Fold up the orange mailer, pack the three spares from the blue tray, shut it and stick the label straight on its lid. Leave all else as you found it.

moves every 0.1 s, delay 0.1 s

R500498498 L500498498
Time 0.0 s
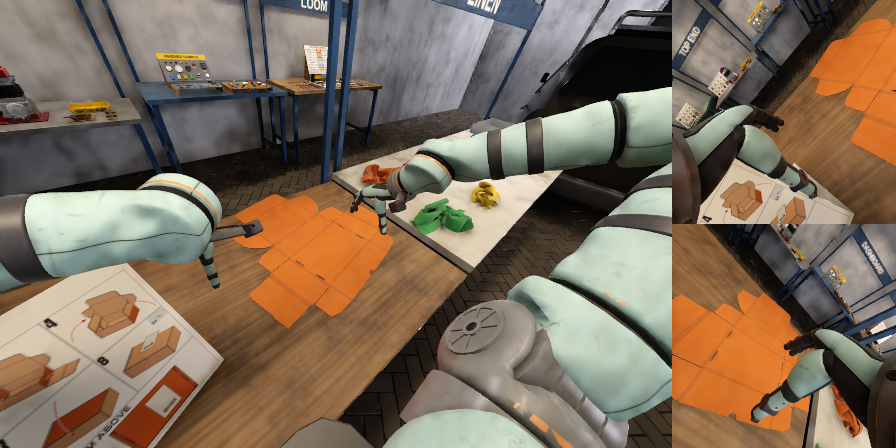C540 R527587353500600500436500576081t513490603i518589604m503590605e593508295 L449587313501600500565499424081t513510603i518411604m503410605e407533247 E459534

E510504
E535514
L500499499 E568527
E599539
E615545
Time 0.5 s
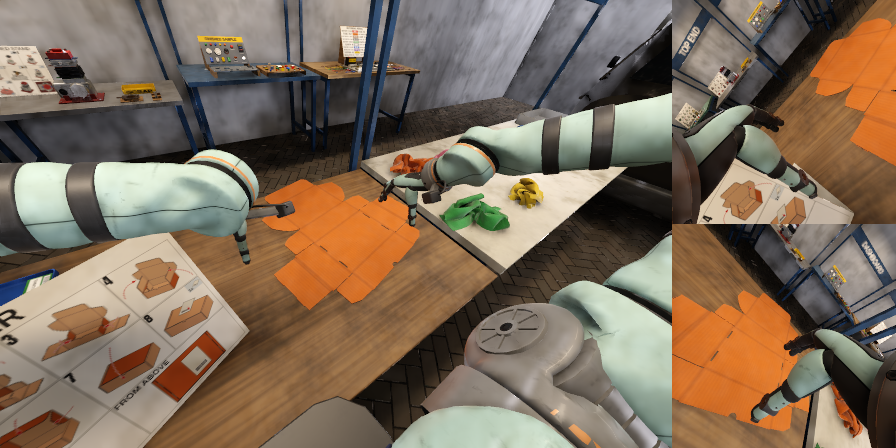C545 R548585347500600500450500586081t513490603i518589604m503590605e603506278 L465585321500600499550499414081t513510603i518411604m503410605e412531263 E470538

E614545
E594537
E560524
hold
hold
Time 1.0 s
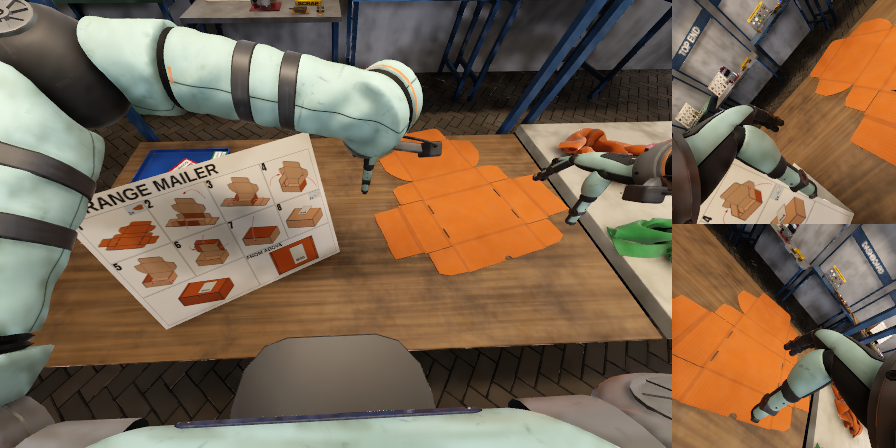C558 R599581310500600500498500600081t513490603i518589604m503590605e615501224 L514581329500600499502499400081t513510603i518411604m503410605e440527303 E499550

hold
hold
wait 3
B499495500
B497485501
B496474502
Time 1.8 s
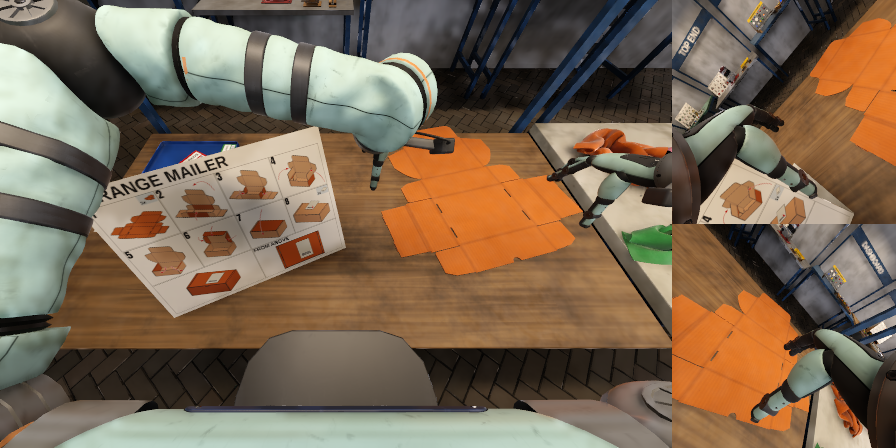C558 R601580308500600500500500600081t513490603i518589604m503590605e616501221 L516580328500600499500499400081t513510603i518411604m503410605e442526305 E500550

B494463503
B492454503
B491446504
B490440504
B489437504
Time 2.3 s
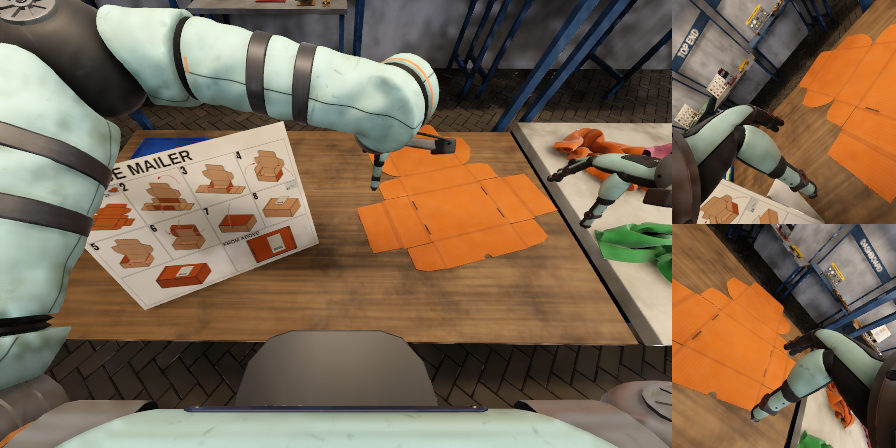C558 R602580308500600500500500600081t513490603i518589604m503590605e616501221 L517580328500600499500499400081t513510603i518411604m503410605e442526305 E500550

B489436505
B490437505
B490440504
B491444503
B492452503
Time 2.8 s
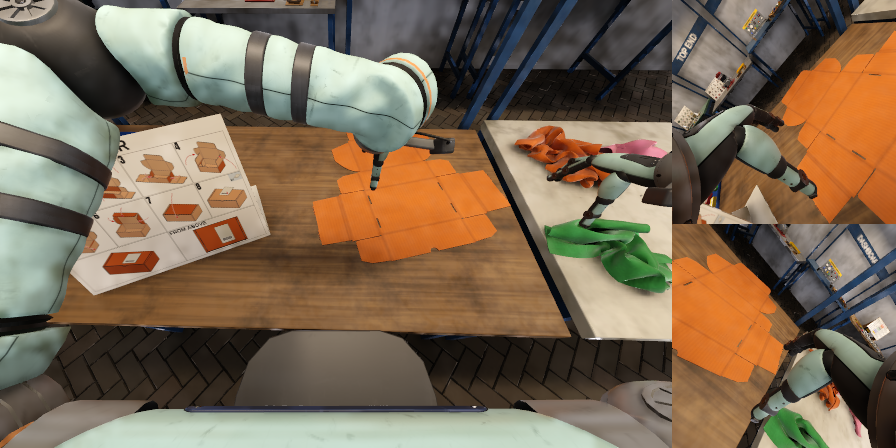C558 R601581308500600500500500600081t513490603i518589604m503590605e614501222 L516580328500600499500499400081t513510603i518411604m503410605e441526305 E500550

B493461503
B495471502
B497482501
hold
hold
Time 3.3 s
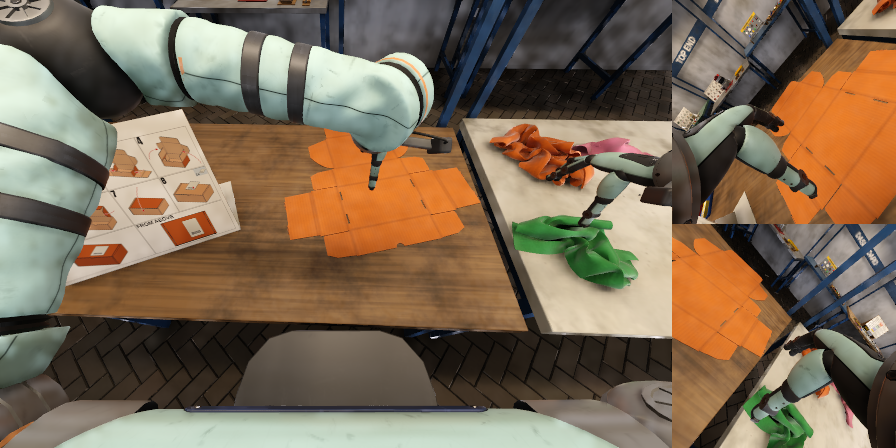C558 R600581309500600500500500600081t513490603i518589604m503590605e613501222 L515580329500600499500499400081t513510603i518411604m503410605e439526305 E500550

B500500500
Rm500499500
Ri498500500m500484499
Ri496500500m500463488
Ri496500500m501453468
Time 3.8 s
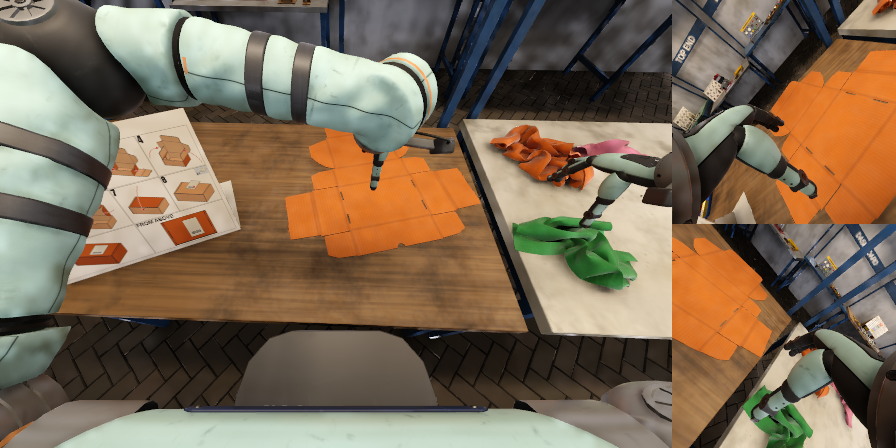C558 R601580308500600500500500600081t513490603i517589604m503585605e615501221 L517580328500600499500499400081t513510603i518411604m503410605e442526305 E500550

Ri497500500m502465463
hold
hold
Rm500498494
Rm500500495
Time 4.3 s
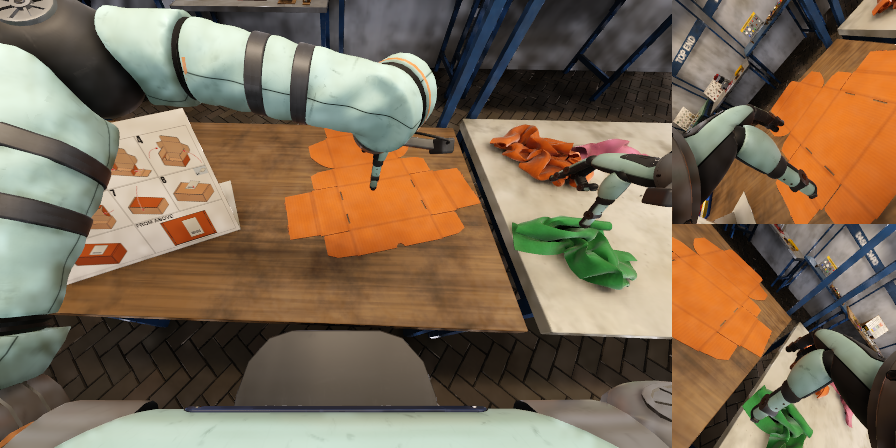C558 R601580308500600500500500600061t513489603i513589604m505537567e615501222 L516580328500600499500499400081t513510603i518411604m503410605e442526305 E500550

Lm500501500
Li498500500m500516499
Li497500500m500537488
Li496500500m501547468
Li497500500m502535463
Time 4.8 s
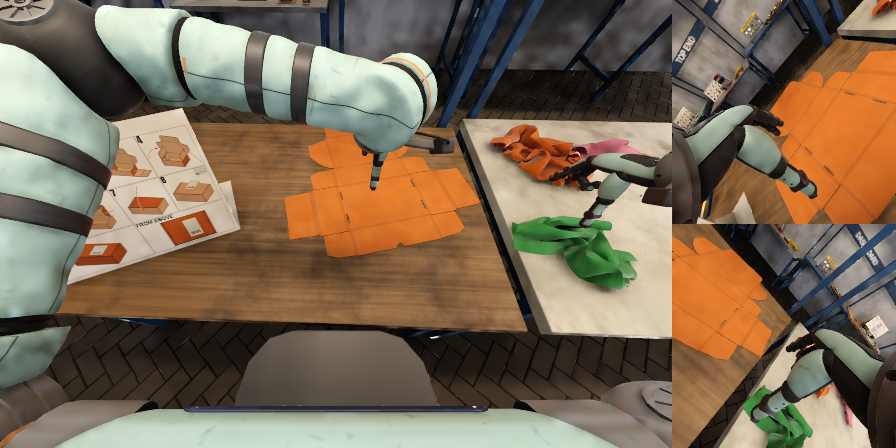C558 R601580308500600500500500600061t513489603i513589604m505537562e615501222 L516580328500600499500499400078t513510603i516411604m503429603e441526305 E500550

hold
Li499500500
Lm500502494
Lm500500495
R498498499500501501500 Lm500500497
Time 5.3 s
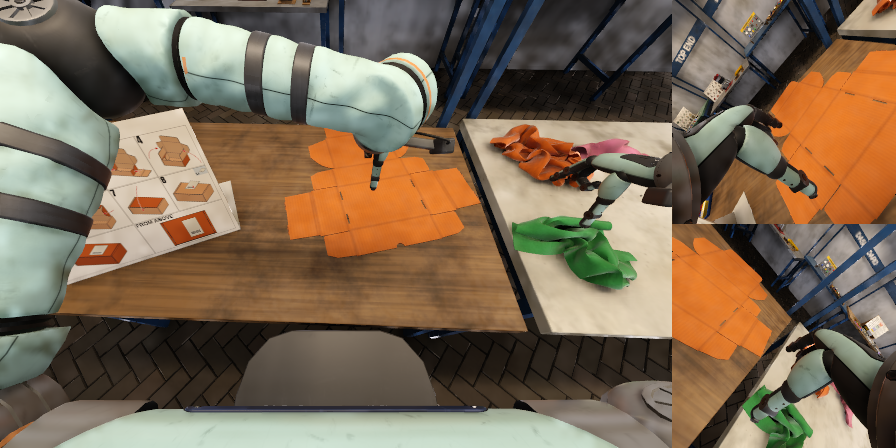C558 R601580308500600500500500600061t513489603i513589604m505537562e615501222 L516580328500600499500499400060t513511603i513411604m505464566e441526305 E500550

R495499500500503505500
R489499501501506511500
R482499503501511518500
R476499505500516526500e507507506
R471497507499521533500e508509507
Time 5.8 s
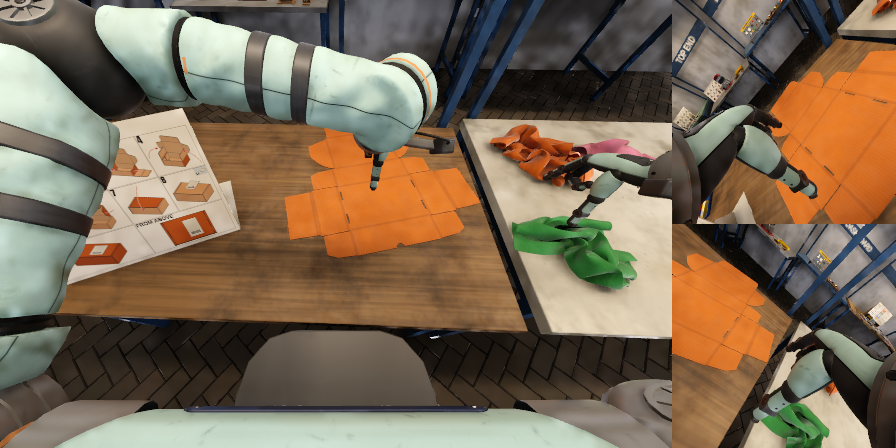C558 R596581309484599501510500600061t513489603i513589604m505537562e617503222 L516580328500600499500499400061t513511603i513411604m505464563e441526305 E500550

R468494510497525540500e510513508
R467490513495529546500e512516509
R468486516491533552500
R471484518488536557500
R478484520484538561500
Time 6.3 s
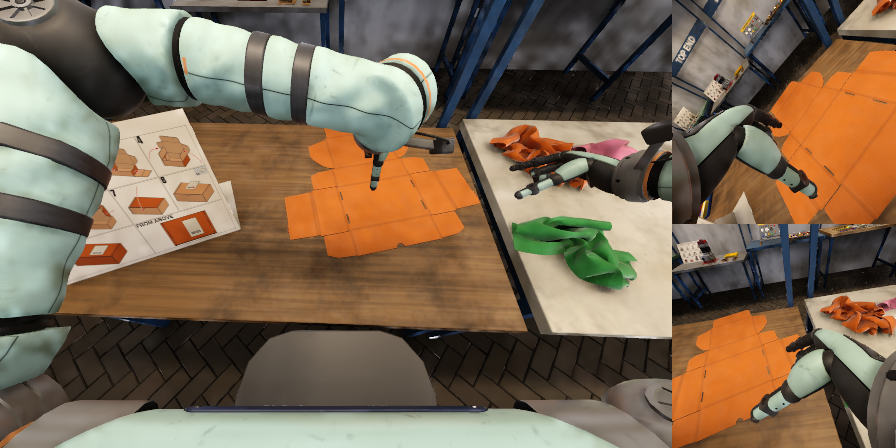C558 R578576317422559520546533582061t513489603i513589604m505537562e622510226 L516581328500600499500499400061t513511603i513411604m505464563e441526305 E500550

R485485521479539564500
R491489521475540567500
R497496521472540569500
R501506518468540569500
R502516514465539569500
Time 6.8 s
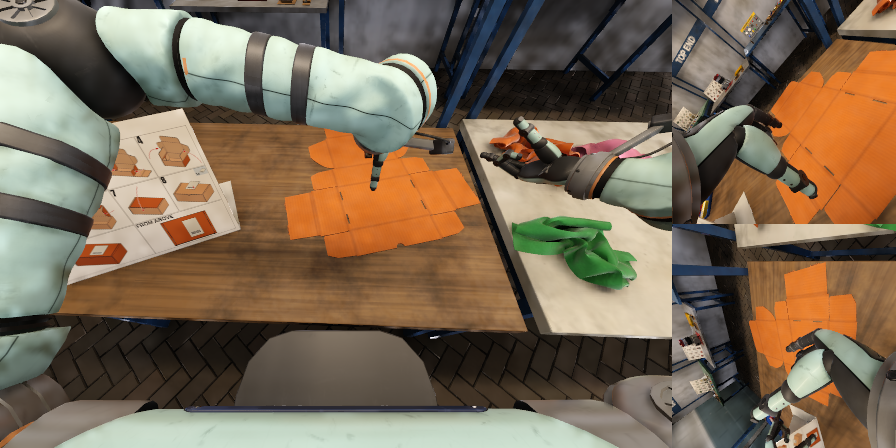C558 R571568330430484570510594531061t513489603i513589604m505537562e628522233 L516581328500600499500499400061t513511603i513411604m505464563e441526305 E500550

R501525508463538567500
R497532501462538565500
R492536495462537561500
R486538489462535556500
R482537485462534551500e500518519
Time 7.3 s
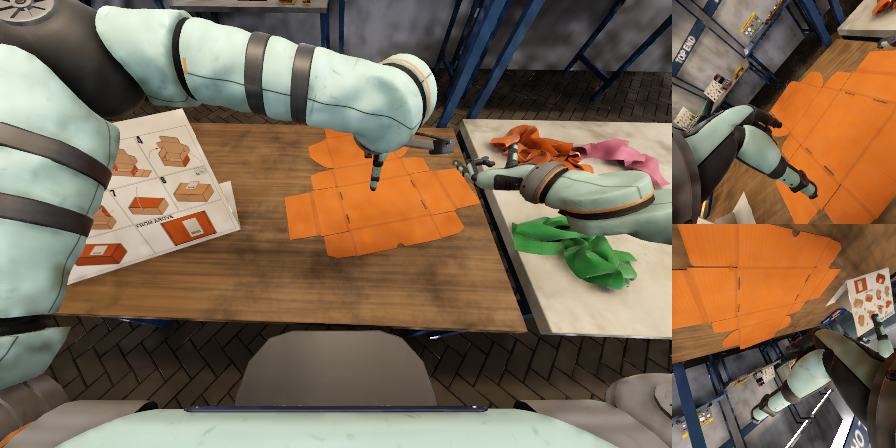C558 R573584336519521596408539510061t513489603i513589604m505537562e631535243 L516581328500600499500499400061t513511603i513411604m505464563e441526305 E500550

R479533481464532545500
R476528479466529539500
R476524478468527533500
R478519478472524527500e496511514
R480515480476520521500
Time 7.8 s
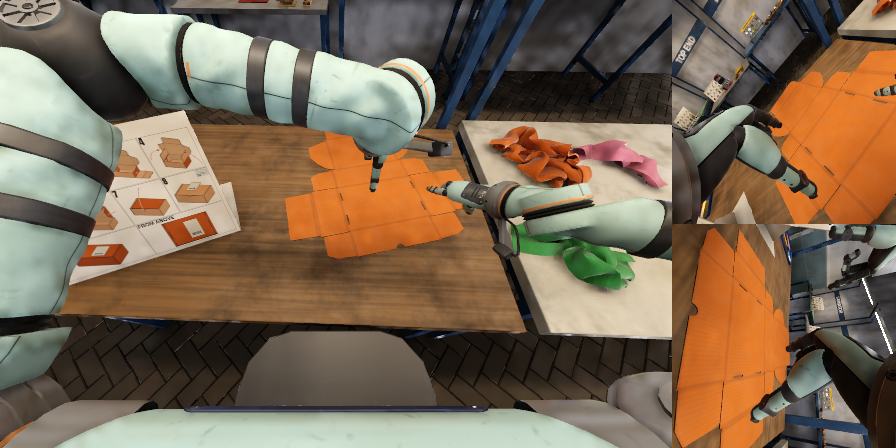C558 R562605325516589543421485560061t513489603i513589604m505537562e631546252 L516581329500600499500499400061t513511603i513411604m505464563e442527305 E500550

R483510483480516516500
R488506487485512511500
R492504491490508507500
R495501495495504503500
R498499498498501501500
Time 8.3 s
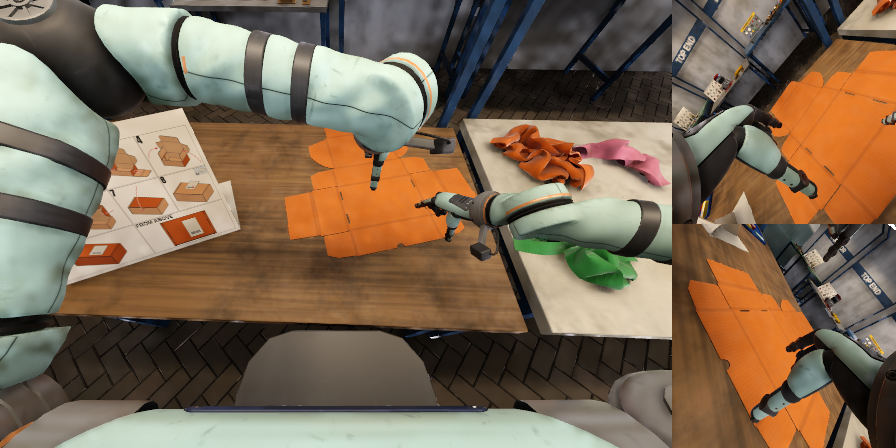C558 R554611315496600509446491584061t513489603i513589604m505537562e629548256 L516580328500600499500499400061t513511603i513411604m505464563e442526304 E500550

hold
R499498499
hold
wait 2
R499497498
R498497498
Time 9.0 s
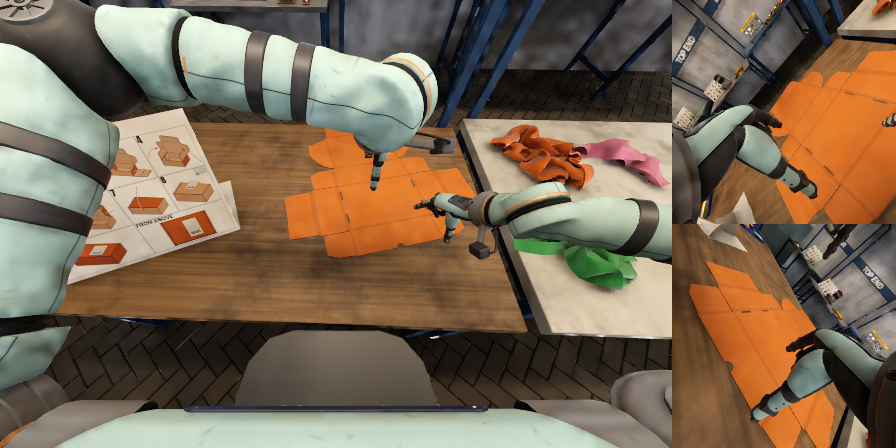C558 R554611315495600507447492584061t513489603i513589604m505537562e629548256 L516580328500600499500499400061t513511603i513411604m505464563e442526305 E500550

hold
hold
R499512499t500502500i500499500 L502506504500507500500t500498501i500502501
R499525499t500507501i500493501 L505514510500515500500t500493501i500507501
R499530499501499500500t500510499i500489496 L506518512501518500500t500490499i500510498
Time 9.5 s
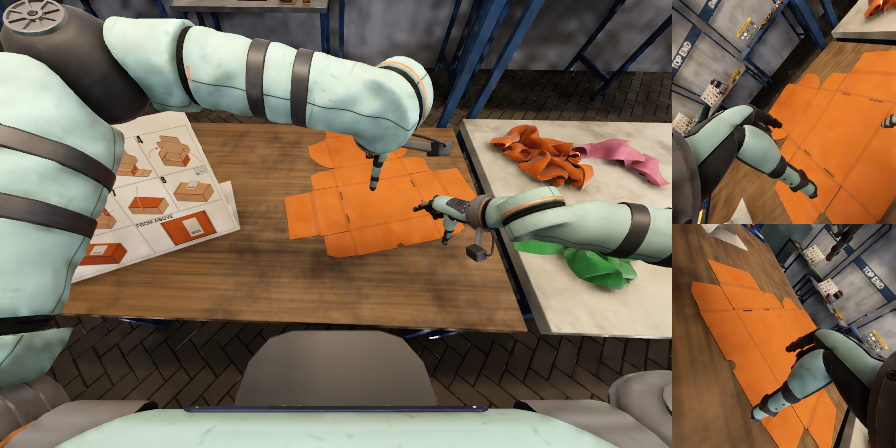C558 R553613315495600507447491584060t513490603i513588604m505537562e629550256 L517582329500600499496499400060t513510603i513411604m505464563e441528305 E500550

R500527500t500512494i500485489 L506517513501518499500t500491501i499507501m500500499
R499516499t500513487i500488487 L506517512500518499500t500482503i500514503m500500498
R499504498t500510488i500490491 L505517511501518500500t500502500i500500498m500499500
Rt500509492i500497496 L505516511501518499500t500504496i500499496m500500501
Rt499503497i500497499 L506516511500517499500t500506495m500500501
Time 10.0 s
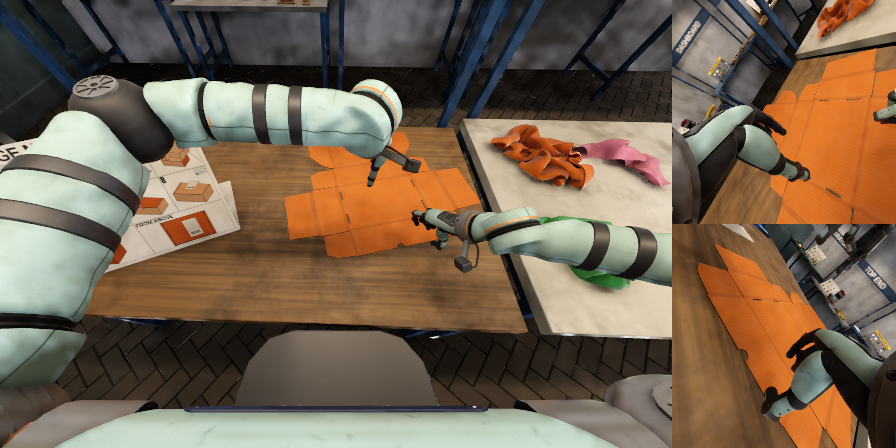C558 R553624315495600508446491584030t513509592i513567592m505537562e629558256 L521593337499600500459500409040t513497606i513426605m505463562e437543307 E500550

Ri500498500 L506517512500517499500t500493500i500506499m500500499
Rt500502499i501495499 L506517512501518499500t501479501i501521498m500500497
Rt500501500i500499500 L506517512501518499500t500501498i500498499m500500501
Ri500501500 L506517512500518499500i500490499m500500501
L506517511500518499500t499512497
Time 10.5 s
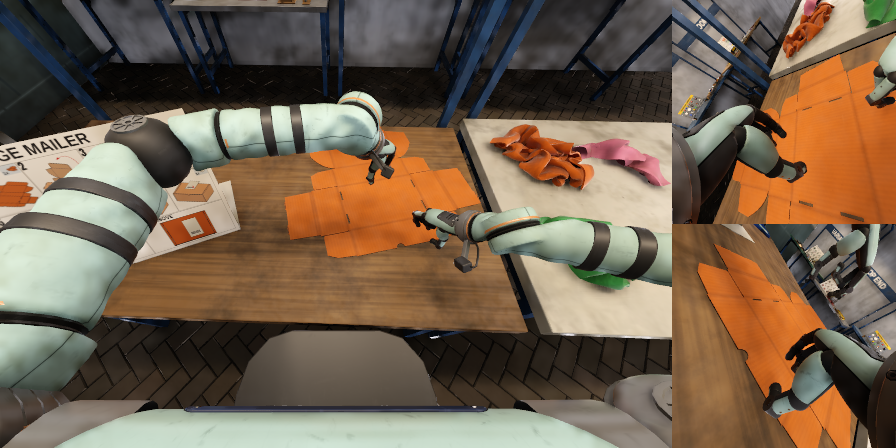C558 R553624315495600508446491584025t513513590i514564591m505537562e629558256 L525603344500600500432500427031t513491604i513431602m505463562e437555307 E500550

L506517511501518499500t500506498i500495500
L506517512501517500500
L506516512500517500500
L506516512500518499500
L506516512501518499500
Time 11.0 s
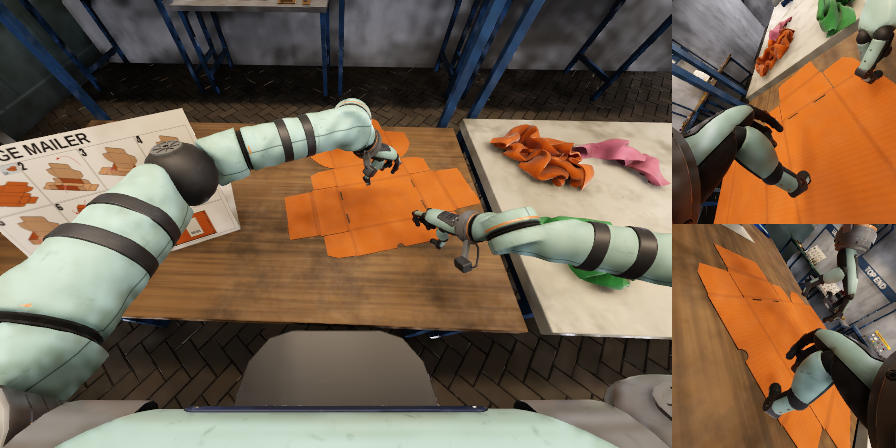C558 R553624315495600508446491584026t513513591i513565591m505537562e629558256 L529613351500600499411500454045t513500601i513422602m505463562e443563305 E500550

L506515511501516499500
L505513508501514499500
L502509505501510500500
L500504502501505500500
L500500500501502500500
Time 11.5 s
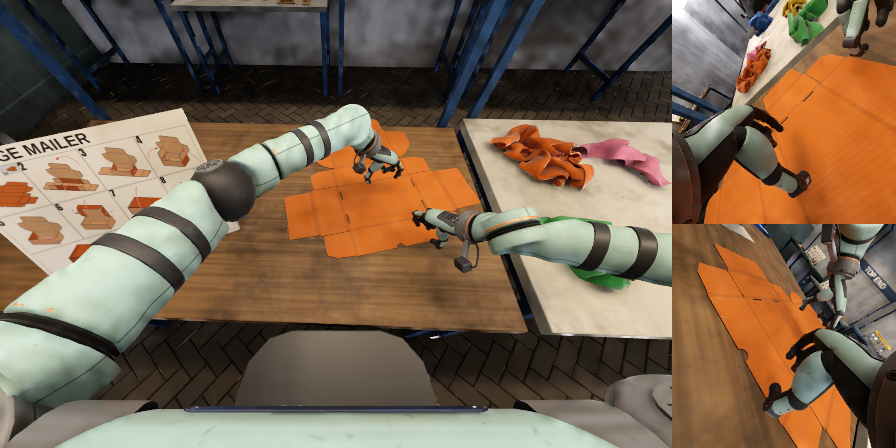C558 R553624315495600508446491584026t513513591i513565591m505537562e628558256 L532621356502600499403501477045t513500601i513422602m505463562e456569302 E500550

hold
hold
hold
hold
L498498498
L497496497
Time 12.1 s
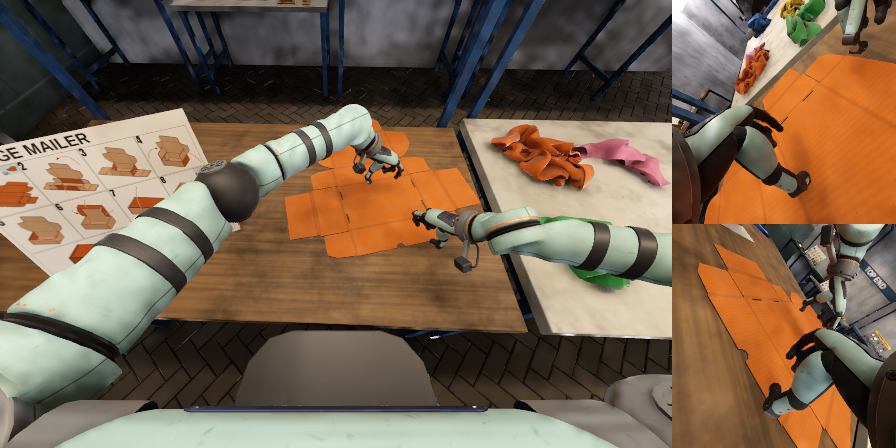C558 R553624315495600508446491584026t513513591i513565591m505537562e629558256 L532621357502600500402502478045t513500601i513422602m505463562e458569302 E500550

hold
hold
hold
R497518500 L498519499
R494534501499501499500 L497538499
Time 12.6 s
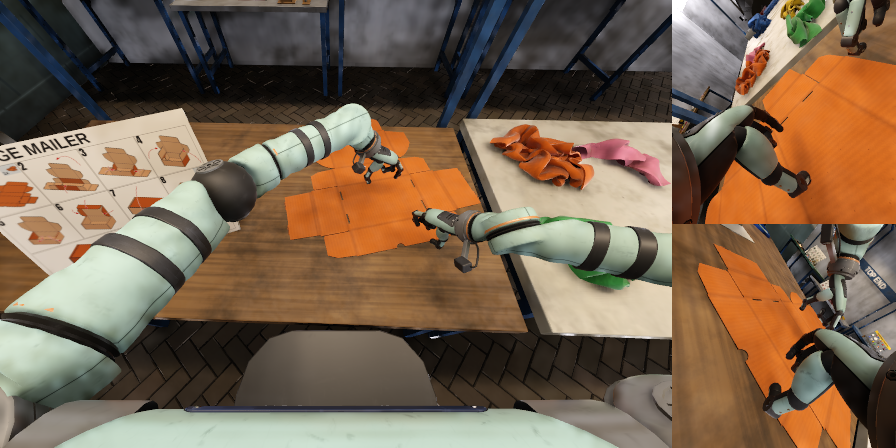C558 R553625315495600508446491584026t513513591i513565591m505537562e629558256 L532621356502600500402502478045t513500601i513422602m505463562e457569302 E500550

R496525501 L498534500501500500500
R498507500 L499519500
L498507498
R499498498 L498503497t499499501
L498503498
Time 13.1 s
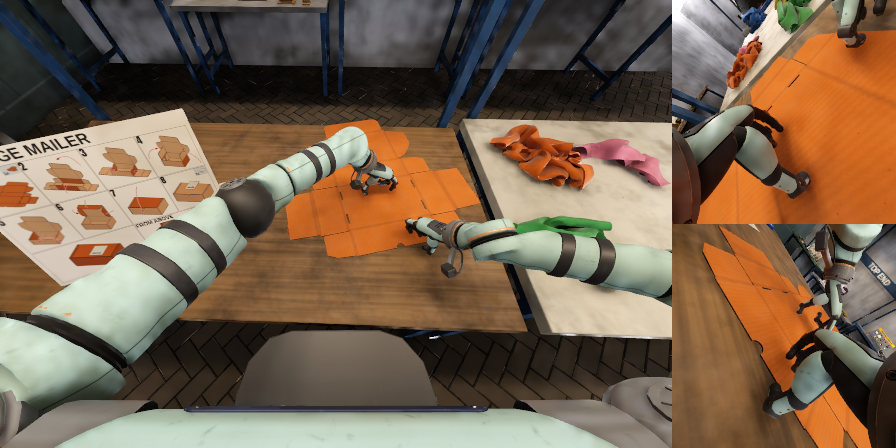C558 R552634315496600507447492584026t513513591i513565591m505537562e626567258 L531634357501600500402502478045t512500601i513422602m505463562e463574298 E500550

hold
Lt501501500
hold
Lt501501500
Lt502501500
hold
